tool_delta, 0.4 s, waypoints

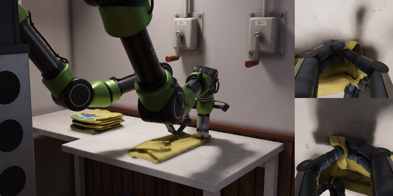R 194 415 1473, -2 100 3, -21 2 -98, 0, tips 0 -7 140, 12 10 143, -12 10 143. L 109 414 1535, 3 100 -2, 89 -2 45, 0, tips 0 3 139, 12 -6 144, -12 -7 143. Base. Camera 431, 0 18 98, 100 1 0

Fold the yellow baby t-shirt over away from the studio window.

R497507487500500499500t500522487i500481491m500480491 L498494488500499501500t500479487i500520489m500520490
